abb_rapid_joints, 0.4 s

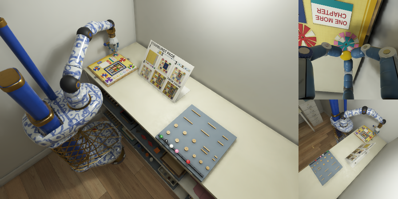R joints -37 59 -13 54 12 68 -44, 588 324 56, 0 0 -100, 35 94 0, 17, tips 0 -22 132, 12 7 132, -12 7 132. Torso joints 490. Base. Camera -65 -833 983, 42 45 -79, 73 -68 0
MoveAbsJ [-37.1,58.8,-12.8,53.8,11.9,68.4,-43.7], vmax, fine, tool0;
g_MoveTo 17.1;
Set_thumb [0.0,-21.6,132.3];
Set_index [12.5,7.2,132.4];
Set_middle [-11.6,6.9,132.5];
Set_torso [489.6];
Set_base [0.0,0.0,0.0];

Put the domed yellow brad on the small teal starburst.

MoveAbsJ [-37.1,59.9,-12.4,56.0,11.9,64.5,-43.9], vmax, fine, tool0;
g_MoveTo 2.2;
Set_thumb [0.0,-19.0,131.1];
Set_index [10.7,6.1,131.4];
Set_middle [-8.9,4.1,130.2];
Set_base [0.0,0.1,0.0];
